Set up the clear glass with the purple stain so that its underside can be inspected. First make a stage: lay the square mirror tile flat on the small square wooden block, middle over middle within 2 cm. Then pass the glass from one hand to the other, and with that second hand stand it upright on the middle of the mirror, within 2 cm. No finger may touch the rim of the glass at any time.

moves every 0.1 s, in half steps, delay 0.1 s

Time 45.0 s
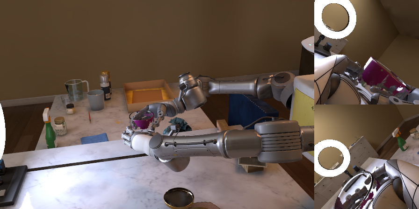C522 R481626516444531423422510561083t511502634i525601636m507603635r489604632e548629621 L480634515497521598599515500089t510501633i525396635m506397635r489397631e571595421

Rt498531498 Lt500490501i500506501m500501500r500503500
Rt498531498 Lt501477501i499512501m500501500
Rt498531498r500494501 Lt502466499i499518501m500504500r500498500
Rt497531497 Lt501469499i499518501m500506500
Rt497531497 Lt501469499i499521501m500509500r500502500
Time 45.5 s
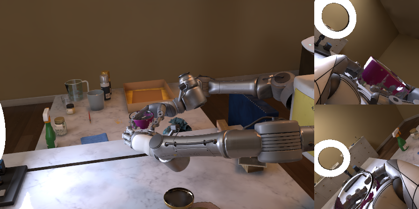C522 R481626516444531423422510561083t511503634i525601636m507603635r489604631e548629621 L480634515497521598599515500084t511498634i525397635m506399635r489402631e571595421

Rt497531497r500495501 Lt501469499
Rt497531498 Lt501469498
R502498499t498525499i499486501m500492500r500496500 Lt501469498r500504500
Rt499509500i500495500m500497500r500498500 Lt501469498
Rt500499500i500501500m500501500r500500499 Lt501469498r500504500
Rr500501500 Lt501469498
Ri500501500m500501500r500501500 Lt501469498r500504500
R504498501t500501500i500501500m500501500r500501501 Lt501469498
Rt500499500i500502500m500503500r500503500 Lt501469498
